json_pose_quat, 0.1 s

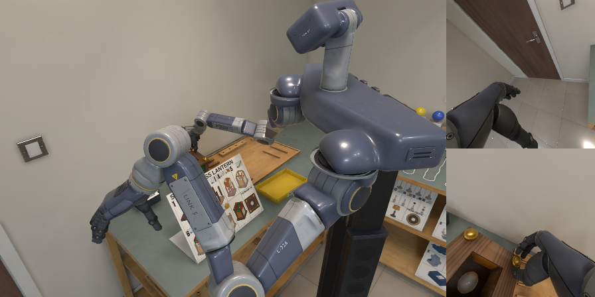R 451 -654 210, -1 0 -100, 51 -86 0, 25, tips 14 25 125, 23 66 125, 5 65 124, -10 43 56, -22 42 51. L 534 209 505, 0 0 -100, -100 0 0, 96, tips 15 12 123, 21 -106 124, 4 -106 125, -13 -107 122, -28 -104 102. Base. Camera 338 689 963, -3 -87 -49, -100 6 -4
{"right": {"position": [0.451, -0.654, 0.210], "rotation": [0.001, -0.965, -0.264, 0.004], "gripper": 0.025, "thumb": [0.014, 0.025, 0.125], "index": [0.023, 0.066, 0.125], "middle": [0.005, 0.065, 0.124], "ring": [-0.010, 0.043, 0.056], "little": [-0.022, 0.042, 0.051]}, "left": {"position": [0.534, 0.209, 0.505], "rotation": [0.000, 0.707, -0.707, -0.001], "gripper": 0.096, "thumb": [0.015, 0.012, 0.123], "index": [0.021, -0.106, 0.124], "middle": [0.004, -0.106, 0.125], "ring": [-0.013, -0.107, 0.122], "little": [-0.028, -0.104, 0.102]}, "base": [0.000, 0.000, 0.000]}

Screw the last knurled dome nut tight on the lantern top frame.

{"right": {"position": [0.451, -0.654, 0.209], "rotation": [0.000, -0.898, -0.439, 0.004], "gripper": 0.026, "thumb": [0.014, 0.026, 0.124], "index": [0.023, 0.067, 0.125], "middle": [0.005, 0.067, 0.125], "ring": [-0.010, 0.042, 0.058], "little": [-0.021, 0.041, 0.051]}, "left": {"position": [0.535, 0.209, 0.504]}}
